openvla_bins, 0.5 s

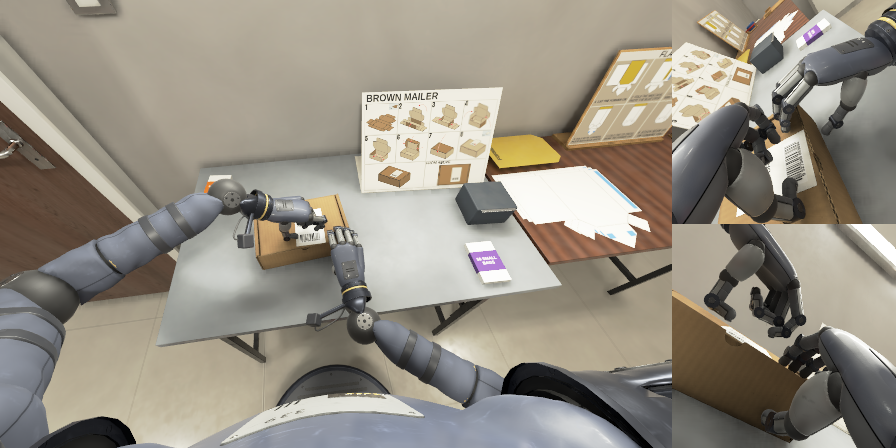R -6 57 669, -20 -30 94, -11 -94 -32, 53, tips 15 13 124, 21 81 125, 4 81 125, -13 82 122, -27 83 109. L -74 26 653, 21 53 82, -94 33 3, 26, tips 17 -18 107, 16 -76 107, 6 -43 75, -10 -40 66, -22 -40 60. Base. Head -6 54. Camera 629, 0 -59 -81

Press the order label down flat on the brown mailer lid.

128 128 128 128 128 128 132 128 128 128 128 128 128 128 128 128 128 128 128 128 128 128 112 113 148 120 107 144 69 128 128 128 128 128 128 128 128 128 128 128 128 128 128 128 128 128 128 128 128
